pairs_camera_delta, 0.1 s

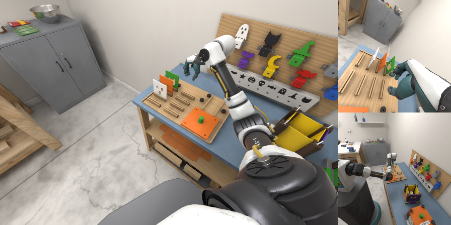R 111 -189 704, -5 59 81, -60 -66 44, 27, tips 16 26 125, 24 68 125, 6 67 125, -10 40 66, -21 39 60. Base. Head -29 49. Camera 642, 1 -63 -77

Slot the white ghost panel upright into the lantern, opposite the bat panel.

position x=-22 y=-2 z=+7 rotation rx=-0.2 ry=+6.6 rz=+7.4 grip=+1 thumb thumb_x=+0 thumb_y=+0 thumb_z=+0 index index_x=+0 index_y=+0 index_z=+0 middle middle_x=+0 middle_y=+1 middle_z=+0 ring ring_x=+0 ring_y=+0 ring_z=-1 little little_x=+0 little_y=+0 little_z=-1 | base forward=+0 left=+0 turn_left=+0.0 | head pan=-0.1 tilt=-0.2
